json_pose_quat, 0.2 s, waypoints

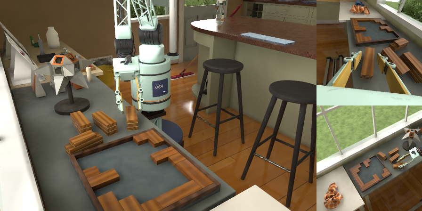R 624 -458 77, 74 -30 -60, -38 -93 0, 64. Base. Camera 1561 -887 581, -77 47 -44, 53 85 -2
{"arm": {"position": [0.624, -0.458, 0.077], "rotation": [0.085, 0.878, -0.172, 0.438], "gripper": 0.064}, "base": [0.000, 0.000, 0.000]}

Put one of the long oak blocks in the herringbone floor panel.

{"arm": {"gripper": 0.035}}
